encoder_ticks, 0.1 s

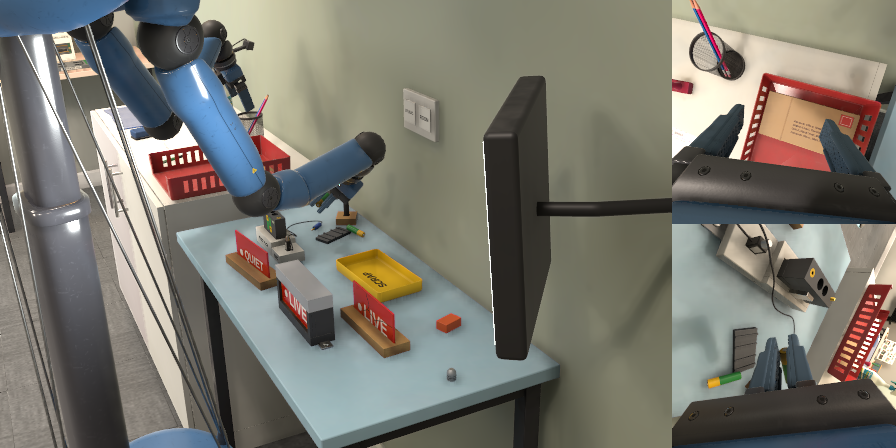R joints -8 18 80 44 -104 -15, 498 -8 108, -21 65 -73, -45 59 67, 13. L joints 31 31 97 3 -103 142, 586 509 260, 39 17 -90, -9 -97 -22, 94. Torso joints 725. Base. Camera -508 -1575 824, 51 77 -38, 82 -57 -5
1962,2258,2964,2550,868,1872,13,2405,2396,3155,2086,880,3669,94,725,0,0,2048

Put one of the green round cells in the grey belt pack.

1967,2253,2962,2594,864,1966,0,2405,2396,3155,2086,880,3669,94,725,0,0,2048
